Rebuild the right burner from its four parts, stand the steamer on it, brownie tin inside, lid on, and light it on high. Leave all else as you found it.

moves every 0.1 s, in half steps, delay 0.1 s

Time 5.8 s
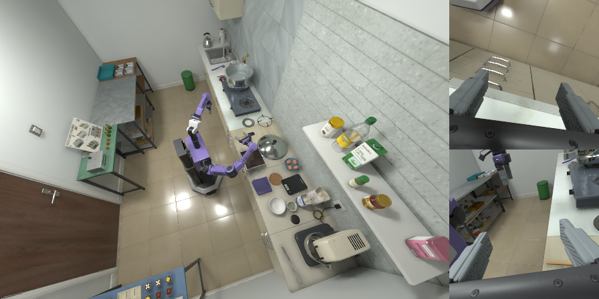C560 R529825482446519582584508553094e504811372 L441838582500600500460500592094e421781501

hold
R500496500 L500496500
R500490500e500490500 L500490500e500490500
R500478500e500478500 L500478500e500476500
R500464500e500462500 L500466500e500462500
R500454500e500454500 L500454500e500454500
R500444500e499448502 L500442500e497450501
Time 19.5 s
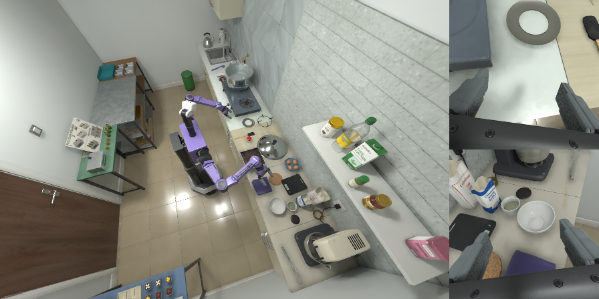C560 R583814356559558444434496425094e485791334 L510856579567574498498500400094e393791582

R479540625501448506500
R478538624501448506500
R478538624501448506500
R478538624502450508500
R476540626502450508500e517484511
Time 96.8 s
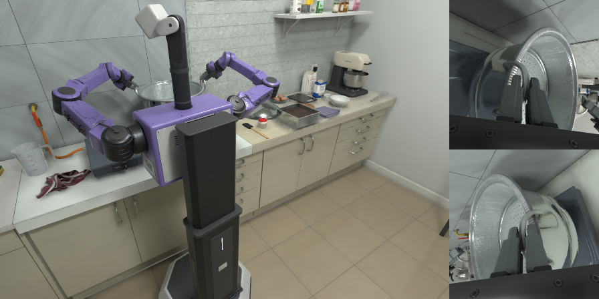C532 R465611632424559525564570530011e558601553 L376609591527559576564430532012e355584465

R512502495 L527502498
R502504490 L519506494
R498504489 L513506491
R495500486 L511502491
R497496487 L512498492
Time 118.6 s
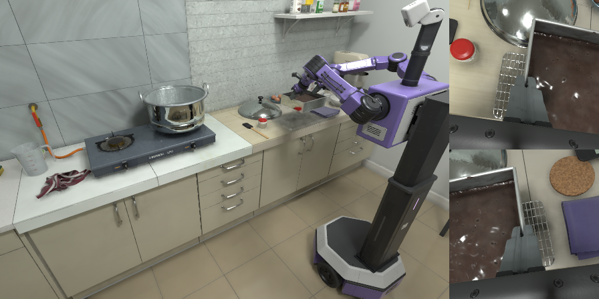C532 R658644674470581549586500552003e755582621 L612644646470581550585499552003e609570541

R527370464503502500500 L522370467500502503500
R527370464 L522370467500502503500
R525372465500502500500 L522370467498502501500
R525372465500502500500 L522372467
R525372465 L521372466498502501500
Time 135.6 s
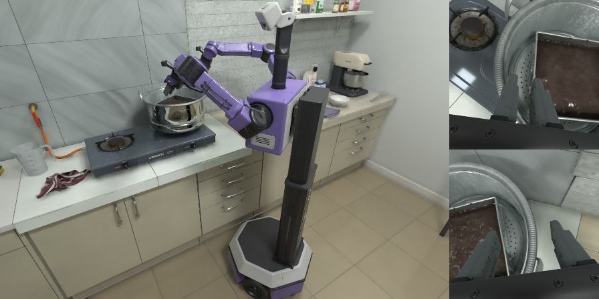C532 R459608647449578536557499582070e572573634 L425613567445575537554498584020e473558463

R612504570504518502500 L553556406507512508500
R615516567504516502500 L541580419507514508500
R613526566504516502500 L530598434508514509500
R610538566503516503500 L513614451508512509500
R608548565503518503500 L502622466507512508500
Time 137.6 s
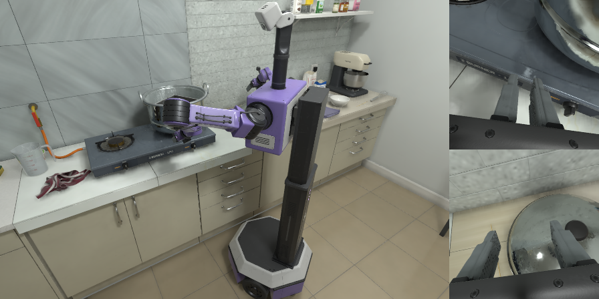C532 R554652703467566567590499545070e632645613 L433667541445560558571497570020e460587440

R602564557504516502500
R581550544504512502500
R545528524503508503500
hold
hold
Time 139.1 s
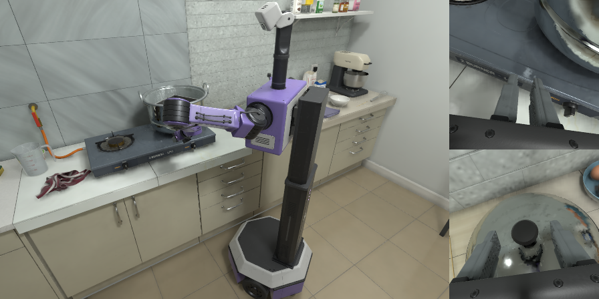C532 R571663713472564572593500536070e633649607 L432667541445560558571497570020e460587440

R487548525e497486518
R487542525
R490536522
R493528519
R496518511
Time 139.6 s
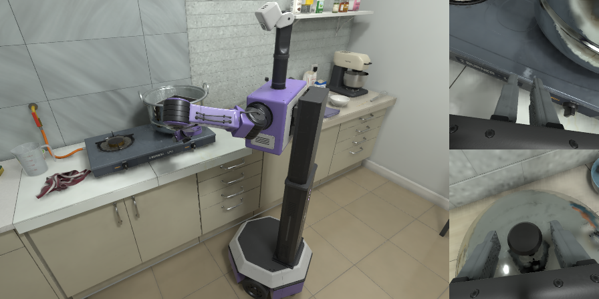C532 R569673718473565571593500536070e631648611 L432667541445560558571497570020e460587440

hold
hold
hold
R500500500500500500460
R500500500500500500460
R500500500500500500460
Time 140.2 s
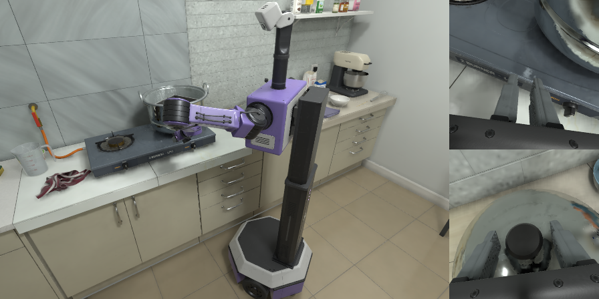C532 R568674719473565571593500536050e631648611 L432667541445560558571497570020e460587440

R500498500500500500490
R500498500500500500490
R500498500500500500490
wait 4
R500470500
R500440497
R499408493502498499500
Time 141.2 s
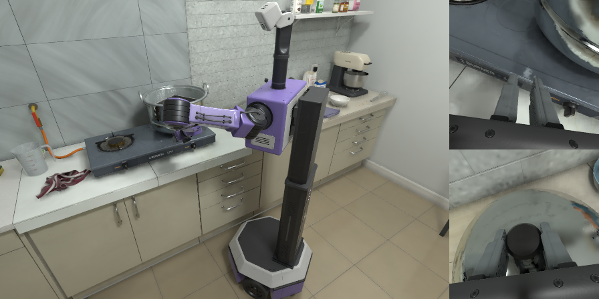C532 R568671719473565571593500536045e632646612 L432667542445560558571497570020e460587440

R501394483503494500500
R500384473501490502500
R502376466501486502500
R504374462500486500500e509474508
R503372460500484500500
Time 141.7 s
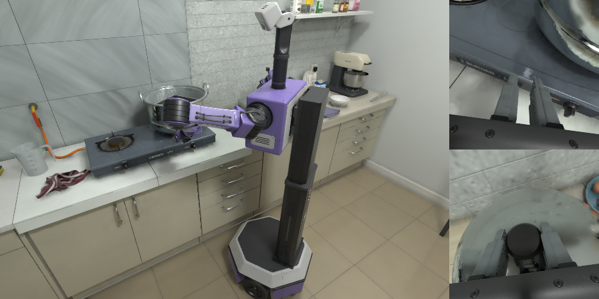C532 R569647714468565569591500542045e635639614 L432667541445560558571497570020e460587440

R503372460500484500500
R503372460503484500500
R504372459503486500500
R504374459500486500500
R497374457500484500500
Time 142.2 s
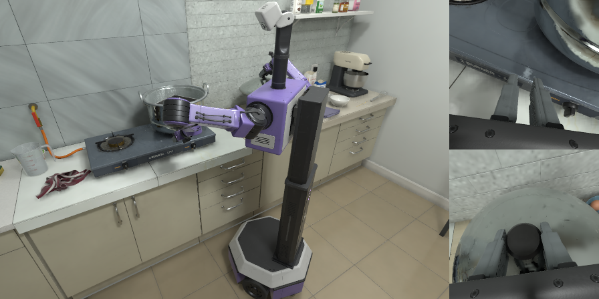C532 R570619705460565565585500553045e636632618 L432667541445560558571497570020e460587440

R490376455500484500500
R477380449501482502500
R463386442501482502500
R443400435501480502500
R425416430503480500500
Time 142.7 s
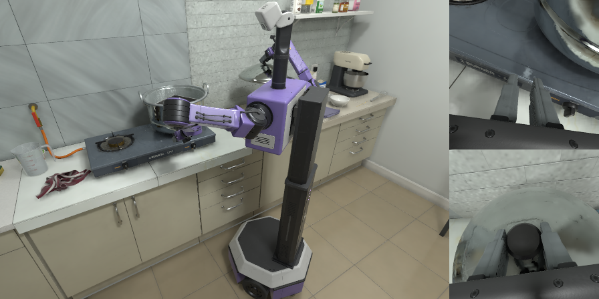C532 R565593694451565558577500564045e631620627 L432667541445560558571497570020e460587440

R408438429503480500500
R398456429500480500500
R391474430500482500500
R388486430500482500500
R387494431501484502500
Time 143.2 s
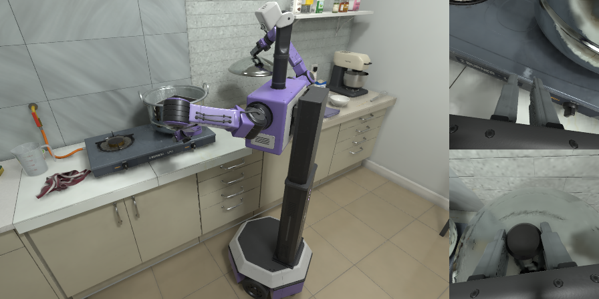C532 R543582679443565551567500575045e623611634 L432667541445560558571497570020e460587440

R387496434500484500500
R387498434500484500500
R387498434500484500500
R385498433501484502500
R384498434501484502500
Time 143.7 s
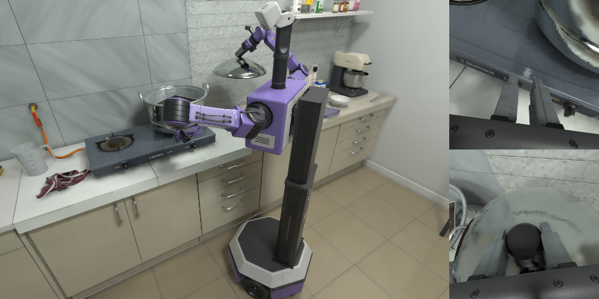C532 R517581664437565543557500582045e613600638 L432667541445560558571497570020e460587440

R385498433500484500500
R387498434500484500500
R387498434503484500500e420456509
R385498436501484502500e415462506
R385498436501484502500
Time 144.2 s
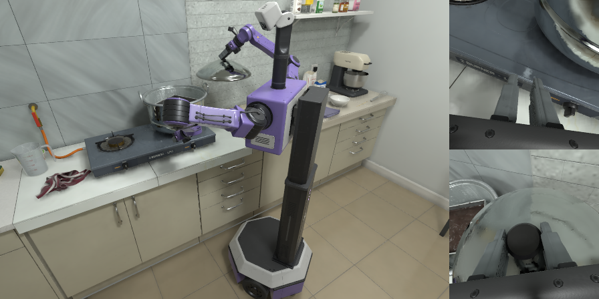C532 R491581649433565536546500589045e596590641 L432667541445560558571497570020e460587440

R385496436501484502500
R387496434501484502500
R387496434501484502500
R388496436501484502500
R388496436501484502500
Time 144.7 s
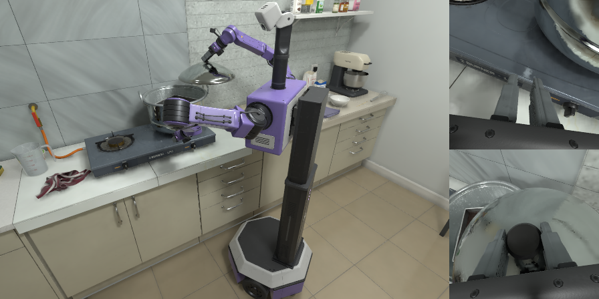C532 R465582635429565527535500594045e575582638 L432667541445560558571497570020e460587440

R388496436500484500500
R387496434501484502500
R387496434500484503500
R388498436500486503500
R395506440500486503500
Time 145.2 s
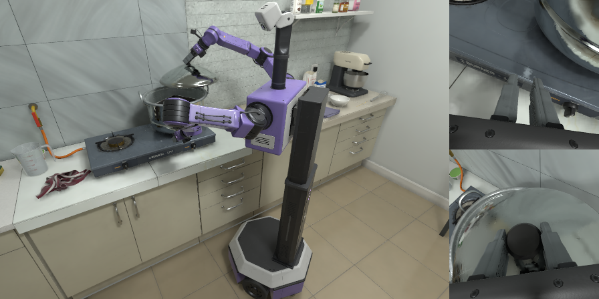C532 R439582620426565517523500597045e552578629 L432667541445560558571497570020e460587440

R406520447501488502500
R436544463501492502500
R466562482501496502500
R490574498e496542520
R501572504
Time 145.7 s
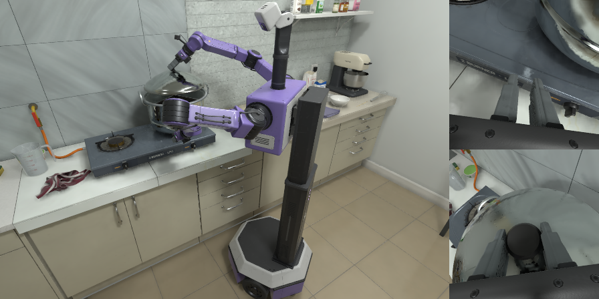C532 R422591610425565512516500599045e541583624 L432667541445560558571497570020e460587440

R504548502
R502522499
hold
hold
R503496500
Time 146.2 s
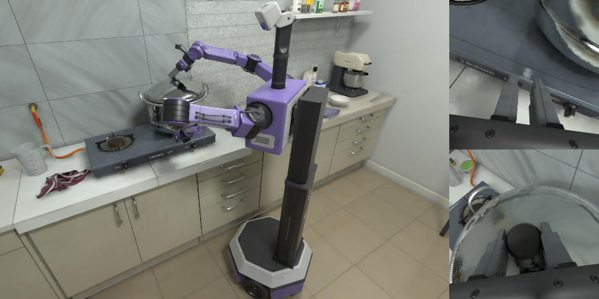C532 R422599611425565512516500599045e541586626 L432667541445560558571497570020e460587440

hold
hold
R503496500
hold
hold
R503504500
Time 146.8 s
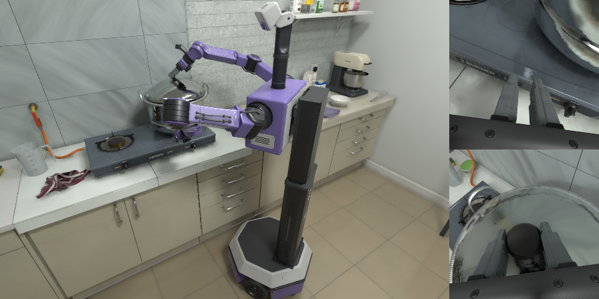C532 R422599611425565512516500599045e542586626 L432667541445560558571497570020e460587440

R501510502
R501514502
R500514500
R502514499
R502514499
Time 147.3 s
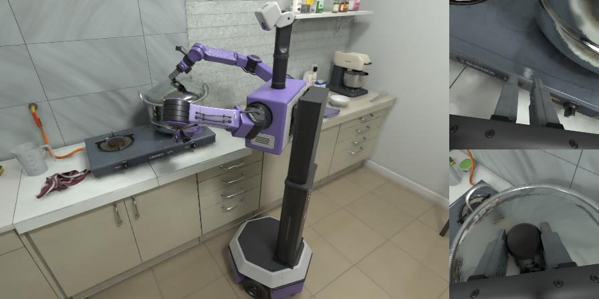C532 R422602611425565512516500599045e542588626 L432667541445560558571497570020e460587440

hold
R503502500
hold
hold
R500500500500500500525
hold
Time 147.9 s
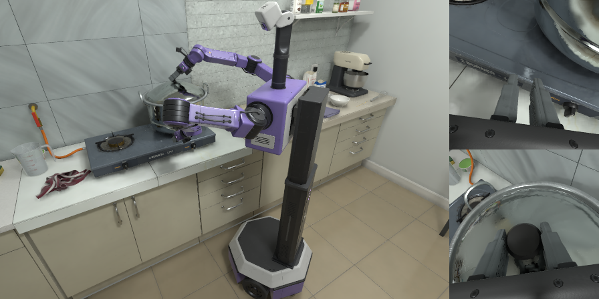C532 R422603611425564512516500599045e542588627 L432667541445560558571497570020e460587440

hold
hold
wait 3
R502500499
R500502497
hold
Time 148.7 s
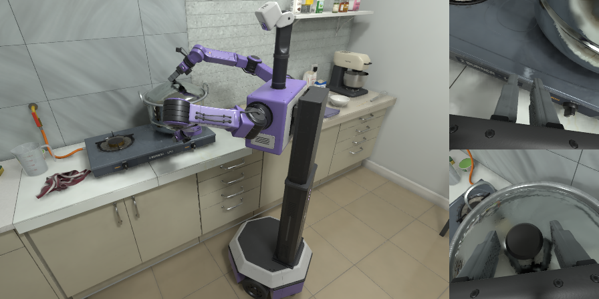C532 R422603611425564512516500599070e542588627 L432667541445560558571497570020e460587440

hold
hold
R511476498 L530516511509506508508
R524454497 L561534524516512515500
R543434500 L586546531523516520500
R555436505500502497500 L587546533524518521500
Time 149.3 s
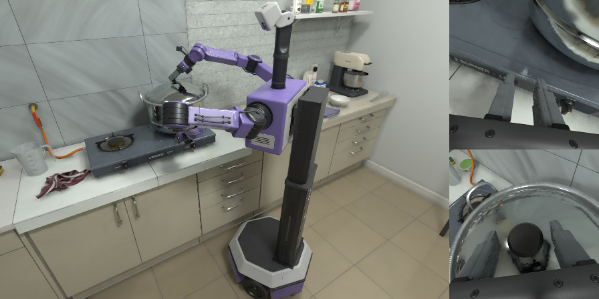C532 R425599611424564512516500599070e544585627 L439671544445554564574497567028e458594442

R574442518499504496500 L586548531527520522500
R587454527499506493500 L583552531525520523500
R598460536499506493500 L571562526524520521500
R602464538498506491500 L557568522523518520500
R604464540498508491500 L535552512517512514500
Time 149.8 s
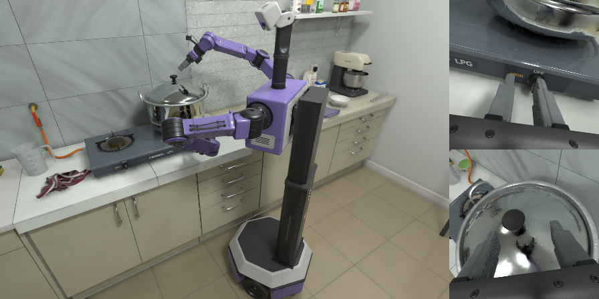C532 R445586617427567515520500598070e559580633 L457685551449529581584500554028e454614451

R602464538498508491500 L518526505
R601462537498508491500
R597464535498506491500
R566476524499504493500
R532490512
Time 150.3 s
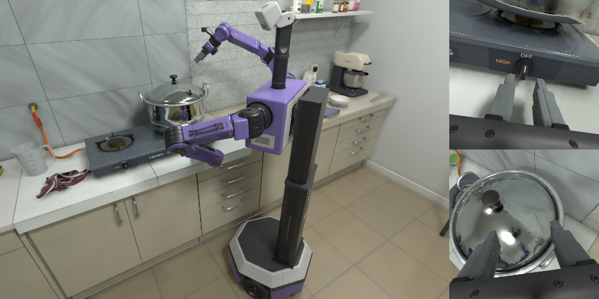C532 R465578624431571517524500597070e575579637 L460688551450524583586500552028e455619453

R505500503
hold
R499500498499502498500
hold
R501500502
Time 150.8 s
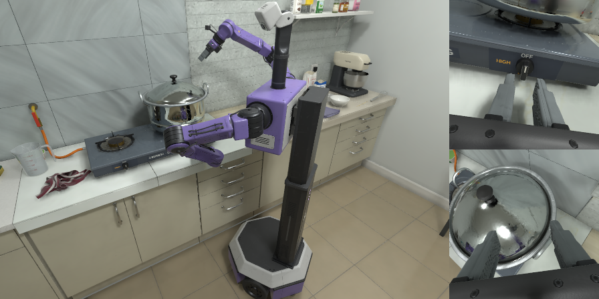C532 R467578624433572518525500597070e575578637 L460688551450524583586500552028e455619453

hold
hold
hold
R498500501
hold
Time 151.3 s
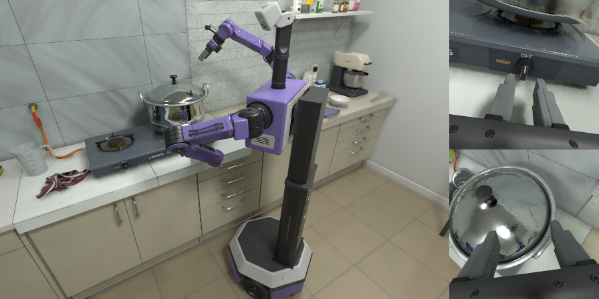C532 R467578625433572518526500597070e575578637 L460688551450524583586500552028e455619453

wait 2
L490504516500502500500
L481506530
L475508538
L479508534
L481508530
